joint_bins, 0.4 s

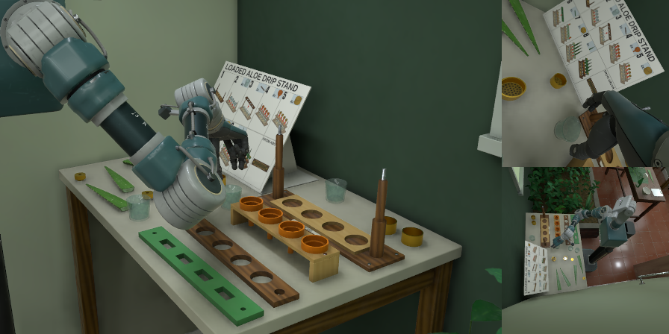R joints 34 27 -58 118 18 -82 26, 471 13 95, 11 -17 -98, 81 59 -1, 75, tips 15 2 124, 24 91 125, 6 93 125, -10 40 66, -21 39 60. Torso joints 769. Base. Camera -91 -1174 595, 43 83 -35, 89 -46 1

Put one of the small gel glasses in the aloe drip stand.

123 129 126 123 123 136 128 199 128 125 127 128 131 128 128 128 128 128 128 128 128 128 128 128 128 128 128
